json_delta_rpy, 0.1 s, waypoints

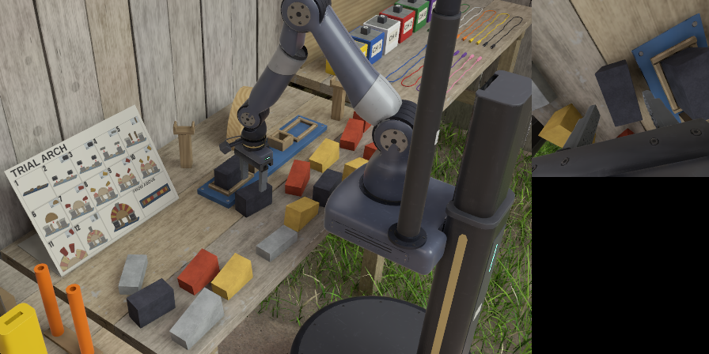R 435 89 95, 0 0 -100, 98 -20 0, 66. Base. Camera -467 1276 1197, 47 -65 -59, -81 -59 1

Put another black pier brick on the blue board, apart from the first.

{"arm": {"position": {"x": -0.1, "y": 0.1, "z": -15.0}, "rotation": {"roll": 0.1, "pitch": 0.1, "yaw": 0.7}}, "base": {"forward": 0.5, "left": -0.1, "turn_left": 0.0}}
